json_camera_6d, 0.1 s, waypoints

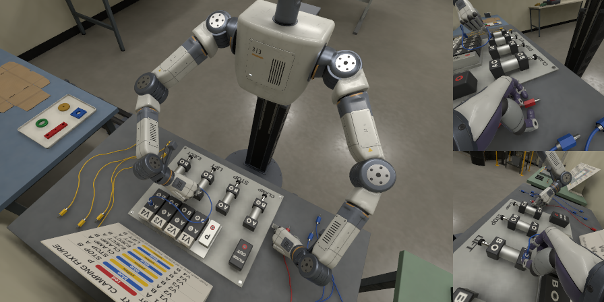R -125 143 905, 15 30 94, 85 44 -28, 1, tips 14 35 124, 17 56 126, 7 45 63, -10 43 56, -22 42 51. L 228 313 897, 26 17 95, 82 49 -30, 15, tips 17 -25 107, 17 -68 108, 6 -44 74, -10 -40 66, -22 -40 59. Base. Camera 897, 3 -57 -82
{"right": {"position": [-0.125, 0.143, 0.905], "rotation": [0.502, -0.843, 0.191, 0.852, 0.444, -0.278], "gripper": 0.001, "thumb": [0.014, 0.035, 0.124], "index": [0.017, 0.056, 0.126], "middle": [0.007, 0.045, 0.063], "ring": [-0.010, 0.043, 0.056], "little": [-0.022, 0.042, 0.051]}, "left": {"position": [0.228, 0.313, 0.897], "rotation": [0.514, -0.858, 0.012, 0.819, 0.486, -0.305], "gripper": 0.015, "thumb": [0.017, -0.025, 0.107], "index": [0.017, -0.068, 0.108], "middle": [0.006, -0.044, 0.074], "ring": [-0.010, -0.040, 0.066], "little": [-0.022, -0.040, 0.059]}, "base": [0.000, 0.000, 0.000]}

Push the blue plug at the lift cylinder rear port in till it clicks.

{"right": {"position": [-0.126, 0.144, 0.907], "rotation": [0.503, -0.844, 0.189, 0.852, 0.446, -0.273], "gripper": 0.000, "thumb": [0.016, 0.037, 0.122], "index": [0.017, 0.055, 0.123], "middle": [0.007, 0.044, 0.070], "ring": [-0.010, 0.041, 0.062], "little": [-0.021, 0.040, 0.056]}, "left": {"position": [0.228, 0.314, 0.898], "rotation": [0.513, -0.859, 0.009, 0.819, 0.486, -0.305], "gripper": 0.009, "thumb": [0.017, -0.030, 0.106], "index": [0.018, -0.063, 0.108], "middle": [0.006, -0.044, 0.073], "ring": [-0.010, -0.040, 0.065], "little": [-0.021, -0.040, 0.059]}, "base": [0.000, 0.000, 0.000]}
